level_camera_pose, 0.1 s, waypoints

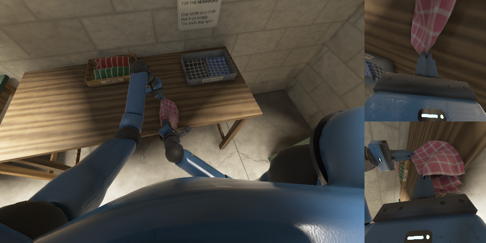R -85 654 354, -25 45 86, 57 79 -25, 3. L -124 661 526, 29 96 6, -94 29 -18, 4. Base. Camera 770, 0 88 48, 100 0 0
R479663339475545586557579475003 L469665381529596506406529482004 B500500500

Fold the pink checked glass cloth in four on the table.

R478664338475545586558578476003 L469666381530595506407530482001
